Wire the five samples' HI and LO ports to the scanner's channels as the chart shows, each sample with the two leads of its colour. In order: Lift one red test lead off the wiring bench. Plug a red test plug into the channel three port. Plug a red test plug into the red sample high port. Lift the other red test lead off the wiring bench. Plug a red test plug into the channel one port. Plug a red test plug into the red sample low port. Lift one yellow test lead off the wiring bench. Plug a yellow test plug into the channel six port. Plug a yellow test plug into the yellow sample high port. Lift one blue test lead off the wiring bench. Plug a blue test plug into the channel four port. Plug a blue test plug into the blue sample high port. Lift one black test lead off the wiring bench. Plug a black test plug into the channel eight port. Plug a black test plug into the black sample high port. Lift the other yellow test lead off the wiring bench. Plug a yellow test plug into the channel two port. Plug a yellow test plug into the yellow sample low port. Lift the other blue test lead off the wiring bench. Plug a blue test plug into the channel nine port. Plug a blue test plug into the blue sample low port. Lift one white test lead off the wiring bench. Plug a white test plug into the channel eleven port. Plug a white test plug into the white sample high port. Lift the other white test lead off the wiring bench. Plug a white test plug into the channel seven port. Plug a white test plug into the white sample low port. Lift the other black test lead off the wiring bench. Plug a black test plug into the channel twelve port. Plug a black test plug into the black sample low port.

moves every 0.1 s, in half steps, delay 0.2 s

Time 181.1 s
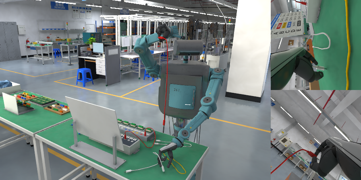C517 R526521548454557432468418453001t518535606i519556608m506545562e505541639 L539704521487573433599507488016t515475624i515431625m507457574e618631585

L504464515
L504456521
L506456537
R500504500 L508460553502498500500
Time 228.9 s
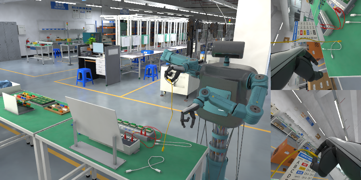C517 R543584567438573471434432469000t517535606i519556608m507544563e556561655 L574649543495582443600500492015t515474624i516432625m507456574e660624529

R502452500489500521500 L460528566
R500466500494500513500 L465530568
R500484500 L471530569
L477530572e464510548
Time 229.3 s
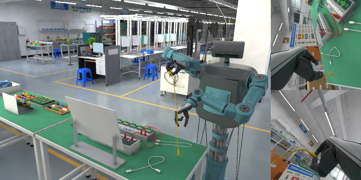C517 R543572567427559465447419475000t517535606i519556608m507544563e559556656 L567655556495582443600500492015t515474624i516432625m507456574e651627537

L483534572e470510549
L475532553e475508543
L459528521e472488531
L452520494e472468513
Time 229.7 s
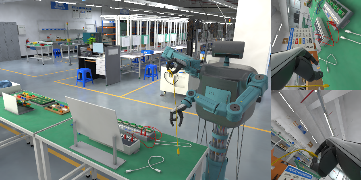C517 R543571567426558465448418475000t517535606i519556608m507544563e559556656 L562661571495582443600500492015t515474624i516432625m507456574e644629548

L458508481e478462501
Rt504517490i504483488 L472502480e486472496
hold
hold
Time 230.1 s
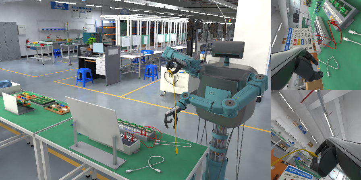C517 R543571567426558465448418475000t517535606i519556608m507544563e559556656 L553665570495582443600500492015t515474624i516432625m507456574e638625552

hold
L500500498
hold
hold
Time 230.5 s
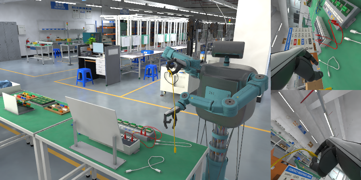C517 R543571567426558465448418475000t519535606i519556608m507544563e559556656 L552665569495582443600500492015t515474624i516432625m507456574e638623552

hold
hold
hold
hold
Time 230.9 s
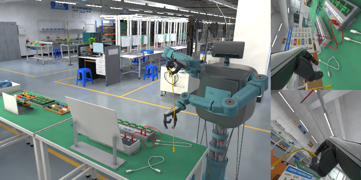C517 R543571567426558465448418475000t519535606i519556608m507544563e559556656 L552665569495582443600500491015t515474624i516432625m507456574e638623552

hold
hold
hold
hold
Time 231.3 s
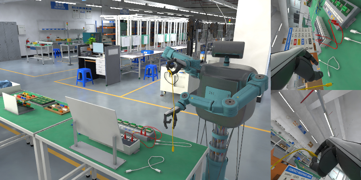C517 R543571567426558465448418475000t519535606i519556608m507544563e559556656 L552665569495582443600500492015t515474624i516432625m507456574e638623552

hold
Rt501517491
hold
hold
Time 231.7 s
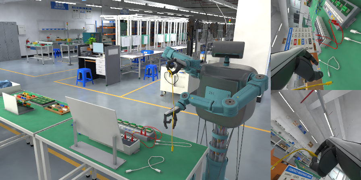C517 R543571567426558465448418475000t519535606i519556608m507544563e559556656 L552665569495582443600500492015t515474624i516432625m507456574e638623552

hold
hold
hold
hold
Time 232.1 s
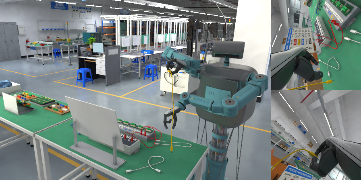C517 R543571567426558465448418475000t519535606i519556608m507544563e559556656 L552665569495582443600500492015t515474624i516432625m507456574e638623552

hold
hold
hold
hold
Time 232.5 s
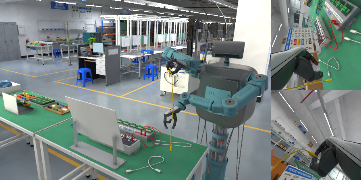C517 R543571567426558465448418475000t519535606i519556608m507544563e559556656 L552665569495582443600500492015t515474624i516432625m507456574e638623552

hold
hold
hold
hold
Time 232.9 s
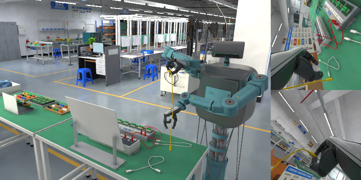C517 R543571567426558465448418475000t519535606i519556608m507544563e559556656 L552665569495582443600500492015t515474624i516432625m507456574e638623552

hold
hold
hold
hold
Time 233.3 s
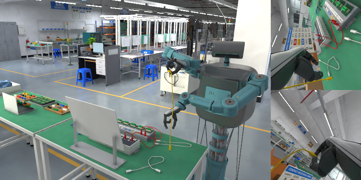C517 R543571567426558465448418475000t519535606i519556608m507544563e559556656 L552665569495582443600500492015t515474624i516432625m507456574e638623552

hold
hold
hold
hold
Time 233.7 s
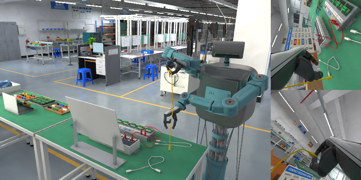C517 R543571567426558465448418475000t519535606i519556608m507544563e559556656 L552665569495582443600500492015t515474624i516432625m507456574e638623552

hold
hold
hold
hold
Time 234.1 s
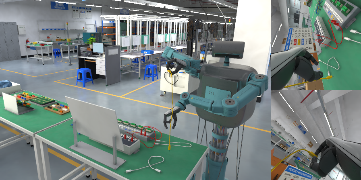C517 R543571567426558465448418475000t519535606i519556608m507544563e559556656 L552665569495582443600500492015t515474624i516432625m507456574e638623552

hold
hold
hold
hold
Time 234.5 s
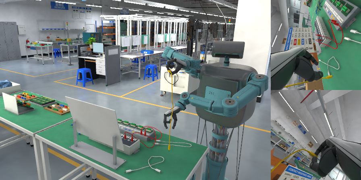C517 R543571567426558465448418475000t519535606i519556608m507544563e559556656 L552665569495582443600500492015t515474624i516432625m507456574e638623552

hold
Rt501516491i504483487
hold
hold
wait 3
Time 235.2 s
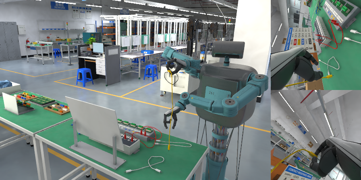C517 R543571567426558465448418475000t519535606i519556608m507544563e559556656 L552665569495582443600500492015t515474624i516432625m507456574e638623552

L500502498
L501514488500510500500
L503528474500520502500
L504540464500528502500
L505546458498534502500
L506548454498536502500
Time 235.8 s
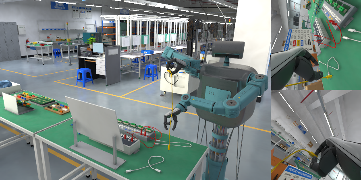C517 R543571567426558465448418475000t519535606i519556608m507544563e559556656 L552667568492582443599500487015t515474624i516432625m507456574e640624548

L506548454500536504500
L498550449500530502500
L490550446500524502500
L484540452
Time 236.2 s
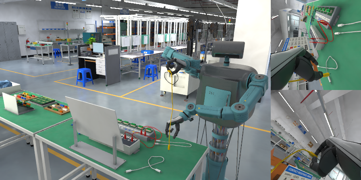C517 R543571567426558465448418475000t519535606i519556608m507544563e559556656 L553677558475581446592502461015t515474624i516432625m507456574e649627539

L484530466
L488514482
hold
L500500498500500500500
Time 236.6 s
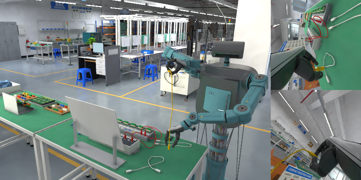C517 R543571567426558465448418475000t519535606i519556608m507544563e559556656 L550686548469581449587502451015t515474624i516432625m507456574e651628538

hold
L500500500
hold
hold
